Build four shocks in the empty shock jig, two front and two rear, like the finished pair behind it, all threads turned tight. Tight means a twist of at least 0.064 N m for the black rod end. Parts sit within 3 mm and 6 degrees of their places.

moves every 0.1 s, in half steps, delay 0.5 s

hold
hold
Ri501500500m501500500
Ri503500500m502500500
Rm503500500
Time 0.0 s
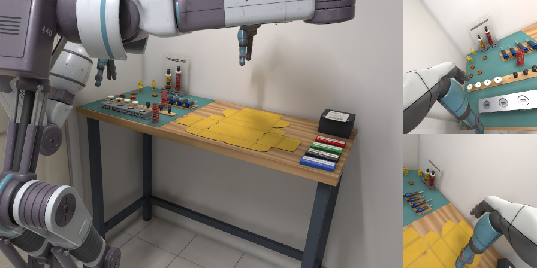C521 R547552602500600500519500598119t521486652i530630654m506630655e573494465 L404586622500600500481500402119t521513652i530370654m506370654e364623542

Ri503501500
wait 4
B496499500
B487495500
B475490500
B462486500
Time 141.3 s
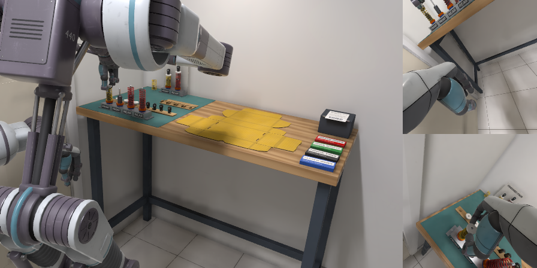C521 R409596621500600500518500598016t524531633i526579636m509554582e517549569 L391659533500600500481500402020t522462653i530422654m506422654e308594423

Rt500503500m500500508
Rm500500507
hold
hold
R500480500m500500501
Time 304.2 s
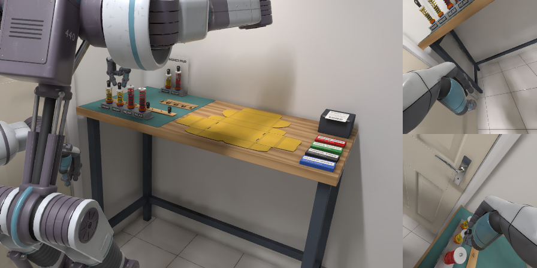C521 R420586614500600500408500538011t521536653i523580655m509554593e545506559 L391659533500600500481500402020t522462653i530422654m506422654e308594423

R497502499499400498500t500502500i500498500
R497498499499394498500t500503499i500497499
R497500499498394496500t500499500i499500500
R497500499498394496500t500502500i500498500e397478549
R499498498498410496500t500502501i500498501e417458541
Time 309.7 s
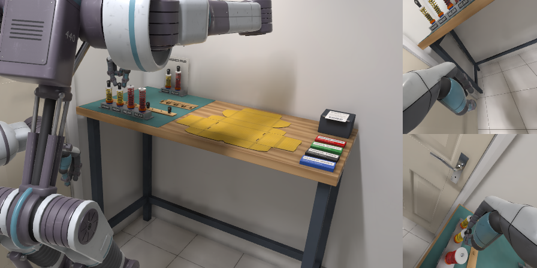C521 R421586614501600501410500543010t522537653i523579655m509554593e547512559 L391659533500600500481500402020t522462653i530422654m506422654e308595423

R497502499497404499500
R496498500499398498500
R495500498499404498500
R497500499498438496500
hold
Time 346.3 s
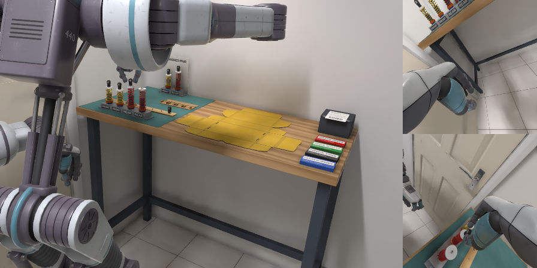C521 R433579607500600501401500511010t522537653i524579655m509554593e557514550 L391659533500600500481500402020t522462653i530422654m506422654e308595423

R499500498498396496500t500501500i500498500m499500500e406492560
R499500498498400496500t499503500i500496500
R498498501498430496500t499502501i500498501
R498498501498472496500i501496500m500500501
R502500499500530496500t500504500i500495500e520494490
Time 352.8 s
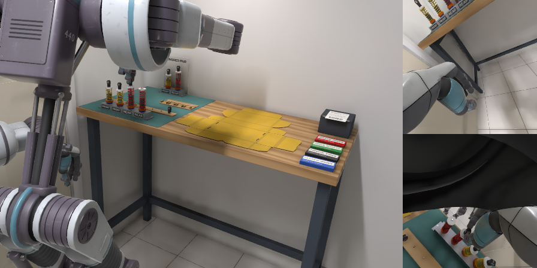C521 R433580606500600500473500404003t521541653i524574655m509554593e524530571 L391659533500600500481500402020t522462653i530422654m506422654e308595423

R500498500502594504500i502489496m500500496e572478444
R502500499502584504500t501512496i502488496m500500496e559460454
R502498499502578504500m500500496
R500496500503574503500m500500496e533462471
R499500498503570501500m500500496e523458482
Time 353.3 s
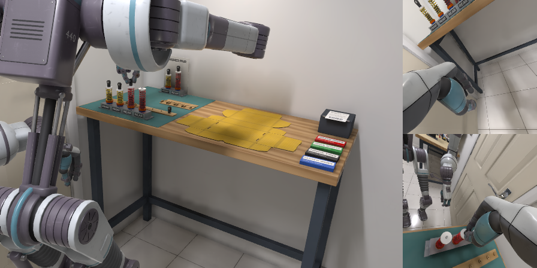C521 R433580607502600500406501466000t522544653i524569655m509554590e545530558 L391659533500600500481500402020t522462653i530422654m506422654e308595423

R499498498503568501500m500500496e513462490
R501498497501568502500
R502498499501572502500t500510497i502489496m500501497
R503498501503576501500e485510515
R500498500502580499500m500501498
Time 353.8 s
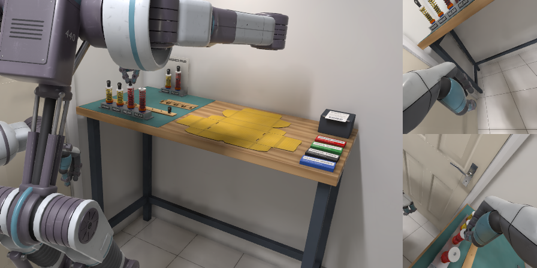C521 R434580607501600499408501538000t522545653i524569655m509554584e558521548 L391659533500600500481500402020t522462653i530422654m506422654e308594423

R497498499502588499500
R497496499502596499500e434512555
R500498500501606497500
R500498500501606497500t500508498i501492498e402512571
R499498498500576496500t500503499i500497499e423500554
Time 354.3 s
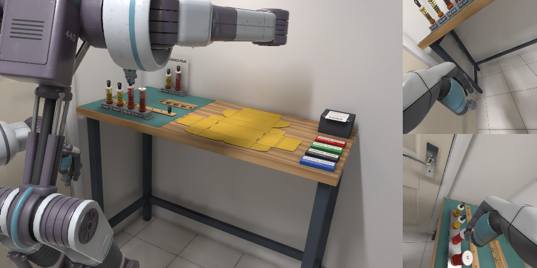C521 R434580607499600499450500586000t522545653i525569655m509555580e558518548 L391659533500600500481500402020t522462653i530422654m506422654e308595422

R499496498502540495500t500499500i500501500e453484532
R501498497500516496500
Rt500499500
Ri500501500
Rt501497500i500503500
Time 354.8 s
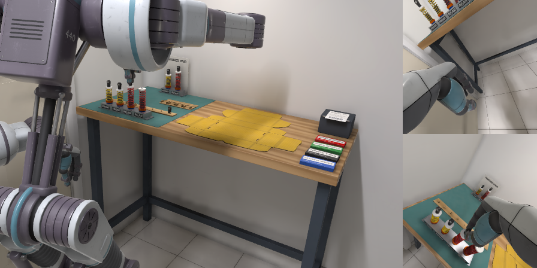C521 R434580606498600500534501594000t522545653i524569655m509556579e542523561 L391659533500600500481500402020t522462653i530422654m506422654e308595422

Rt501493500i499509500m500499503
Rt500493500m500500505
Rt500496500m500497507
Rm500499508
R498500501500474500500m500501505
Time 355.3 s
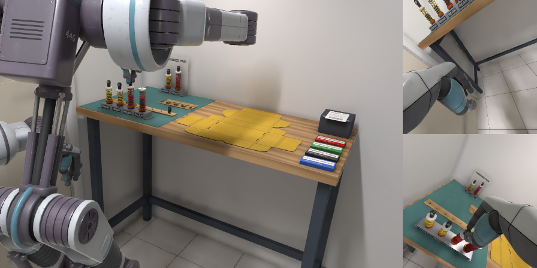C521 R435580606500600500545500589001t521542653i524571655m509556579e536521566 L391659533500600500481500402020t522462653i530422654m506422654e308595423

R499500503500434500500m500501505e559484460
R501500502501406502500e588476440
R502498499499396503500t499500500m500500503
R501500497499400503500m500500503e577488436
R498498501500406504500
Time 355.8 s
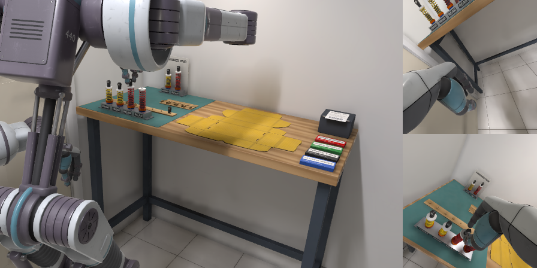C521 R434580606500600500543500590010t522536653i524580655m509553587e536521566 L391659533500600500481500402020t522462653i530422654m506422654e308595423

R496500502500414504500e542474461
R499502503499422503500e525464477
R501498502499430503500
R498498501500434504500
R498500501499434503500
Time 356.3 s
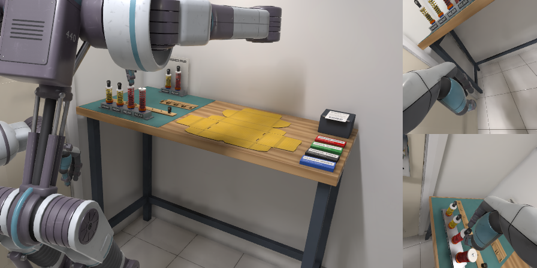C521 R434580606502600500463501593011t521536653i524580655m509554592e553516553 L391659533500600500481500402020t522462653i530422654m506422654e308595423

R498500501499434503500
R498500501498434501500e485556515
R498500501498428501500e472580522
R497500499498418501500
R498498501498410501500
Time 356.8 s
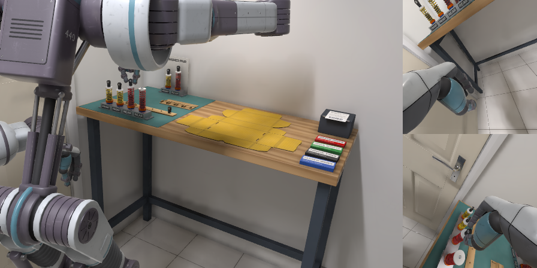C521 R434580607501600500413500549011t521536653i524580655m509554593e559510548 L391659533500600500481500402020t522462653i530422654m506422654e308594423

R497502499497404499500
R497500499497398499500i499499500e416510563
R497500499497396499500t501505499i501494499m500500499
R497498499499396498500t500501500i500498500e406494560
R497500499499396498500t500504500i500496500
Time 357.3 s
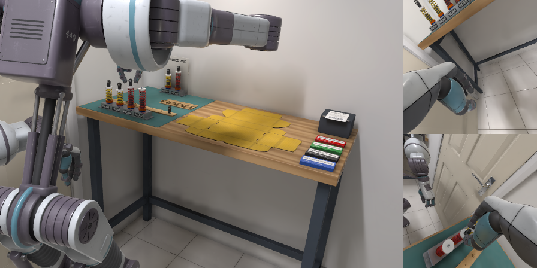C521 R434579607500600501401500485011t521536653i524580655m509554593e554523552 L391659533500600500481500402020t522462653i530422654m506422654e308595423

R498498501498418496500i500496501e427486539
R497500499498458496500t500503500m500500501
R500498500500512496500t500504500i501495500
R502502499501566497500e552506474
R504500500500602500500t500504500
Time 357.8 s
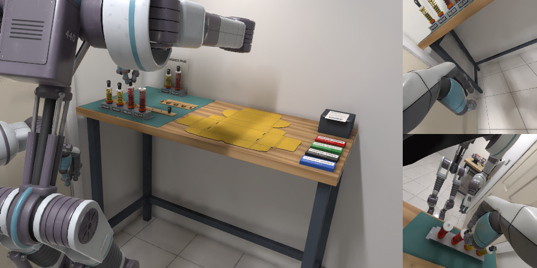C521 R433580606498600501452500412007t521538653i524577655m509554592e534527566 L391659533500600500481500402020t522462653i530422654m506422654e308595422

R503500501501614502500t500504500e599504440
R500500500501612502500t501505499i501492498m500500498
R500498500501606502500t502511496i502485495m500499496e587484438
R500500500502598504500t502513495i503483494
R502498499502588504500t502512496i502487495m500500496e562470451
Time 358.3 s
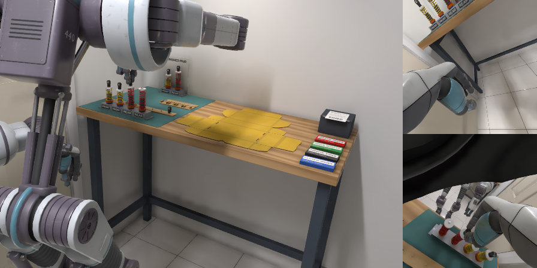C521 R433580606501600500449501414000t521543653i524571655m509554593e529526569 L391659533500600500481500402020t522462653i530422654m506422654e308595422

R502498499502578504500t501511497i502488496m500500496
R500498500502574504500t501512497m500500496
R499498498503572503500i502488496m500500496
R499498498503570501500m500500496e520492481
R499498498503570501500t501508498i502490497m500500496
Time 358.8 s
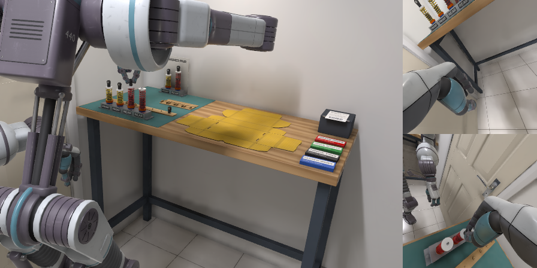C521 R433580607502600499400501491000t522544653i525568655m509553590e551524555 L391659533500600500481500402020t522462653i530422654m506422654e308595423

R502498499503572501500t500507498i501492498m500500496
R502498499503574501500t500505498i500493498m500501497
R500498500503576501500t500504499i500495499e478512520
R500498500502584499500t501503499i501496499m500501501
R500498500502594499500t500503499i500497499m500500503e443512550
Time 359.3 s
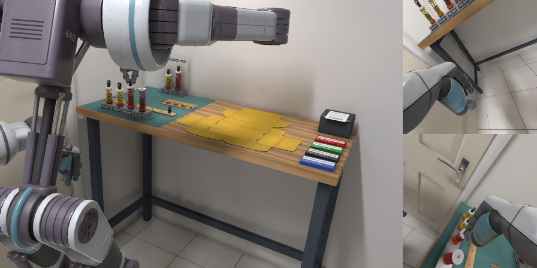C521 R434580607500600499416501554000t522545653i525568655m509554583e559517547 L391659533500600500481500402020t522462653i530422654m506422654e308594423

R500500500502602499500t500502499i500498499m500500505
R499498498501608497500m500500505e404518572
R497498499501592497500t500501500i500499500m500500501e410510565
R497496499500558496500t501500500m500500497e438492543
R500498500500528496500t501500500i501500500
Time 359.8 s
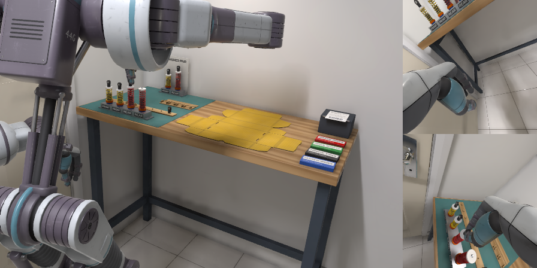C521 R434580606499600499472501596000t521543653i525568656m509555581e556521550 L391659533500600500481500402020t522462653i530422654m506422654e308595423

Rt501499500i500501500e485488511
hold
Rt500499500i499502500
R500500500t500495500i499505499
Rt501491500i499511499m500500505
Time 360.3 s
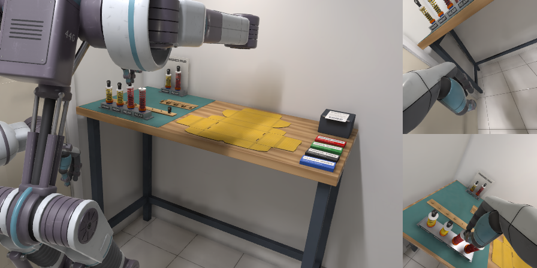C521 R434580606499600500543501590000t521542653i524569656m509555583e538524564 L391659533500600500481500402020t522462653i530422654m506422654e308595422

Rt501493500i499509499m500500506
Rt500498500i499506500m500500505
R500500500500494500500t500502500m500500503
R498500501500458500500t500503500m500500503
R499500503500420500500e575480452
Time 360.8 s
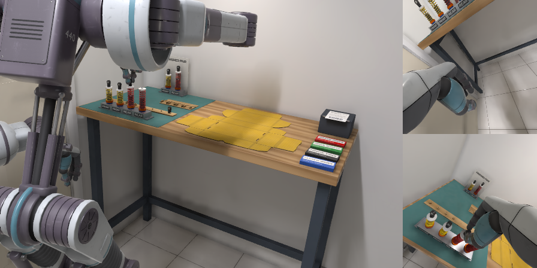C521 R434580606500600500545500589005t521538653i524572655m509555582e536523565 L391659533500600500481500402020t522462653i530422654m506422654e308595423

R502500499501400502500m500500503
R502498499499398503500m499500503e585484433
R500500500499402503500
R496498502500408504500e554480452
R498502501500418504500m500500501e535474468
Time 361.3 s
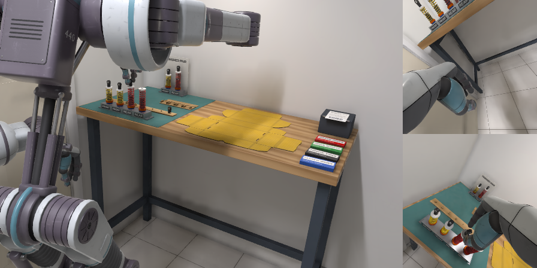C521 R434580607501600499526500597011t522536653i523580655m509554589e539522564 L391659533500600500481500402020t522462653i530422654m506422654e308595422

R498498501500426504500e520464481
R500498500499432503500
R499496503499434503500
R498500501497434503500
R498500501499436503500e487534512
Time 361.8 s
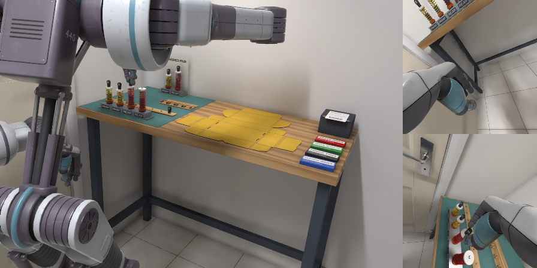C521 R434580607501600500443501582011t522536653i523580655m508554592e557517550 L391659533500600500481500402020t522462653i530422654m506422654e308594422

R498500501498432501500e477574518
R498500501498424501500e462606524
R498500501498416501500
R497502499497408499500
R496500500497402499500t500501500i500499500
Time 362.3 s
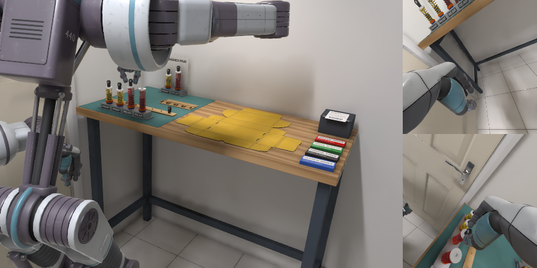C521 R434580607500600500406500534011t522536653i523580655m508554593e559512548 L391659533500600500481500402020t522462653i530422654m506422654e308595422

R496498500497398499500t500502500i500498500
R497498499499396498500t500507498i501493498m500500498e409496562
R499500498498396496500t499502500i500498500m500501500
R499500498498400496500t500504500i501496500e411480552
R497498499498434496500t500501501i500499501m500500501
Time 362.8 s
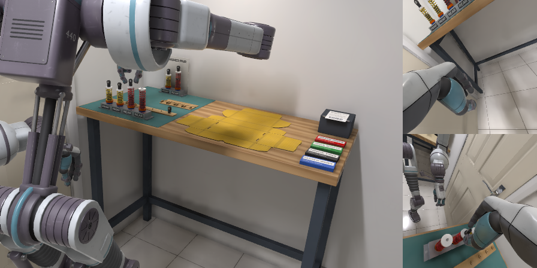C521 R434580607499600501408500461011t522536653i523580655m508554593e549530555 L391659533500600500481500402020t522462653i530422654m506422654e308595423

R498496501500478496500t500503500i500496500
R502500499501536497500t500504500i500496500
R502500499499584498500t500504500i501496500e567510464
R504502500500608500500t501505499i501496499
R503500501501614502500t502511496i502489496m500500496e598504438
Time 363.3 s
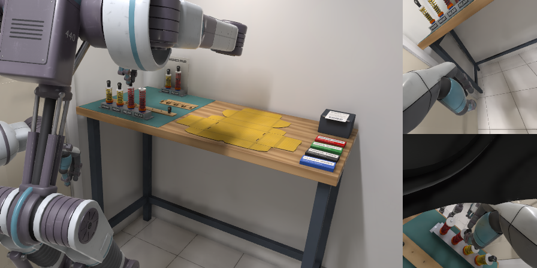C521 R433580606498600500473499404005t521541653i524576655m508555592e527530569 L391659533500600500481500402020t522462653i530422654m506422654e308595422

R500500500501612502500t503518493i503482493
R500500500501608502500m500500496e588488436
R500498500502596504500m500500496
R502498499502584504500t501516495m500500496
R502498499502578504500m500500496e547474461
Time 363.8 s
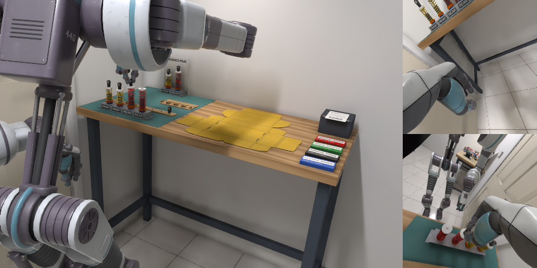C521 R433580606501600500427501432000t521545653i525572655m508554593e535531565 L391659533500600500481500402020t522462653i530422654m506422654e308594423

R500498500503576503500m500500496
R499498498503574503500e525492477
R499498498501572502500i503483493m500500496
R502498499500574500500
R500498500502576499500m500501497
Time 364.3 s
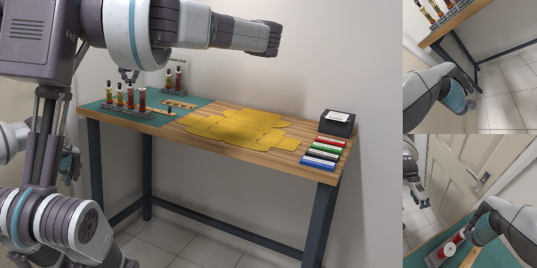C521 R434580607501600499401501513000t522547652i525570654m508555586e554528551 L391659533500600500481500402020t522462653i530422654m506422654e308594423

R500498500503578501500
R500498500503584501500
R500498500502592499500e447520544
R499498498501600497500e427514560
R499498498501608497500
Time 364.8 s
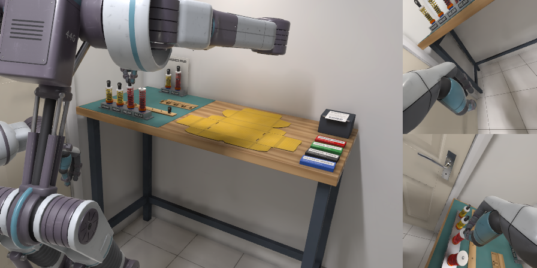C521 R434580607500600498430501572000t523547652i526570654m508555580e559525547 L391659533500600500481500402020t522462653i530422654m506422654e308595423

R499498498503598497500t501510497i501490497e406518565
R497498499502564495500t500502500i500498500e433498547
R499498498500532496500t500499500i500501500e463484526
R501498497
Rt500499499i500500499
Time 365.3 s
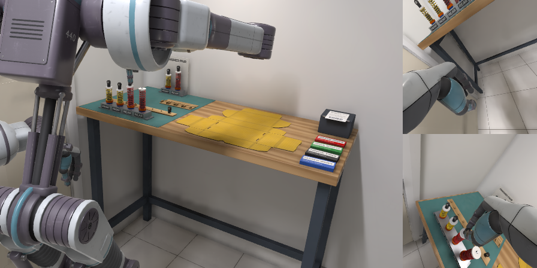C521 R435580606498600499505501600000t523547652i526570654m508556579e549530555 L391659533500600500481500402020t522462653i530422654m506422654e308595423

Ri500501499
Rt501496500i500504500
R500500500500502500500t500492500i498508500m500499506
Ri498507501m500500507
Rt499495501i498504501m500500507
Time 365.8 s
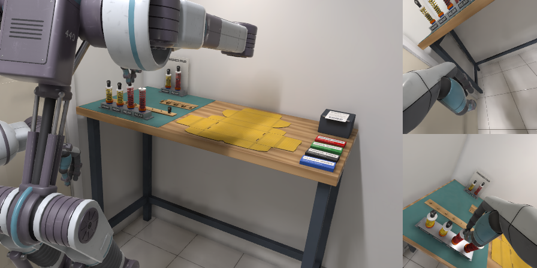C521 R434580606499600500544500590000t522545653i526572654m508556579e536531564 L391659533500600500481500402020t522462653i530422654m506422654e308594423

Rm500500504
R501500502500478500500m500500503
R499500503500438500500m500500503e559478465
R500500500500408500500m500500503
R502498499501396502500m500500503e590476435
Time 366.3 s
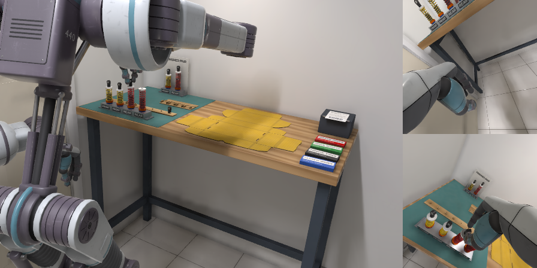C521 R434580606500600500545500589010t522537652i524580654m508555585e536531564 L391659533500600500481500402020t522462653i530422654m506422654e308594423

R500500500499398503500
R498498501500406504500m500500502
R496498502500412504500m500500502e546482459
R498500501500420504500e531464474
R500498500499426503500
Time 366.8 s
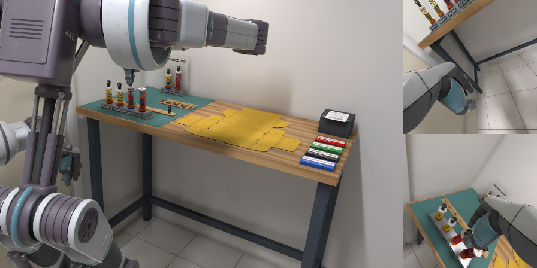C521 R434580606501600499499501600011t522536654i524580655m509555590e545528558 L391659533500600500481500402020t522462653i530422654m506422654e308594423

R500498500499428503500
R499500503499430503500
R499502503499430503500
R498502501498428501500e478546515
R496500500498422501500e458590524
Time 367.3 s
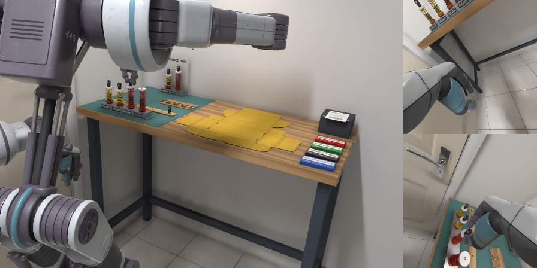C521 R434580606501600500428501569011t522536654i524580655m509555593e559521548 L391659533500600500481500402020t522462653i530422654m506422654e308595423

R497500499496416502500e443590534
R497502499496408500500
R498500501499402498500t500502500i500498500
R497500499499398498500t500504499i500496499m500500499
R497498499497396499500t500501500i500498500m500499500e410492561
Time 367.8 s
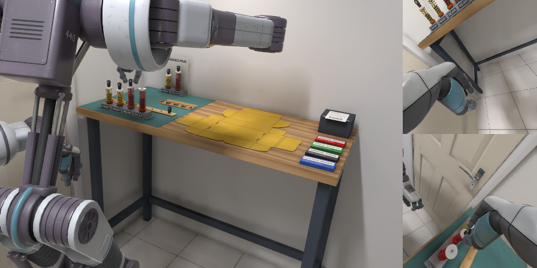C521 R434580607500600501401500511011t522536654i524580655m509555593e557524549 L391659533500600500481500402020t522462653i530422654m506422654e308595423

R497498499499394498500t500504500i500496500
R497498499499398498500t499504500i500496500m500500501e414456555
R499500498498430496500t500505500i501495500e442448539
Rt500505500i501495500
R502502499498530496500t500501500i500499500
